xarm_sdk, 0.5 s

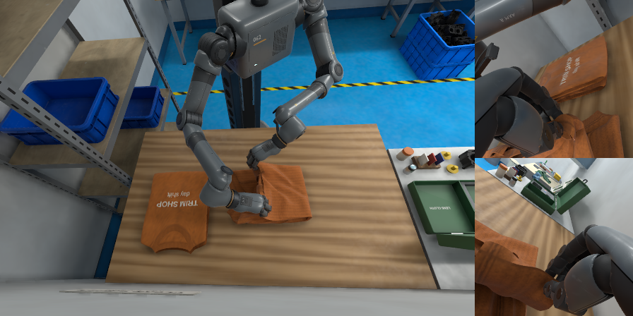R 583 -382 144, 19 22 -96, 65 71 29, 1, tips 18 44 121, 25 61 126, 6 61 126, -13 51 121. L 414 -289 147, -4 -30 -95, 12 95 -30, 0, tips 17 -45 120, 25 -61 125, 6 -60 125, -13 -53 121. Base. Camera 759 -529 957, -44 21 -87, 55 83 -8
right.set_servo_cartesian([583.4, -382.1, 143.6, 163.1, -0.5, 137.7])
right.set_gripper_position(7)
right.move_thumb(17.7, 43.5, 120.9)
right.move_index(24.7, 60.9, 125.7)
right.move_middle(5.6, 60.7, 125.7)
right.move_ring(-12.9, 51.3, 121.1)
left.set_servo_cartesian([414.4, -288.9, 147.4, -162.5, -0.3, 172.8])
left.set_gripper_position(0)
left.move_thumb(17.5, -45.5, 120.1)
left.move_index(24.8, -61.2, 125.3)
left.move_middle(5.6, -59.8, 125.1)
left.move_ring(-13.1, -53.1, 121.1)
base.move(0.0, 0.0, 0.0)

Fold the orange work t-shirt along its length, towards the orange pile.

right.set_servo_cartesian([558.0, -422.2, 88.5, 161.8, -0.4, 136.6])
right.set_gripper_position(0)
right.move_thumb(23.0, 74.7, 102.8)
right.move_index(22.7, 32.7, 112.6)
right.move_middle(5.6, 45.3, 118.3)
right.move_ring(-13.0, 51.2, 121.1)
left.set_servo_cartesian([389.0, -328.6, 94.9, -160.9, -0.1, 173.9])
left.move_thumb(22.8, -74.5, 102.9)
left.move_index(22.8, -35.5, 113.7)
left.move_middle(5.6, -46.2, 118.6)
left.move_ring(-13.2, -52.7, 120.6)
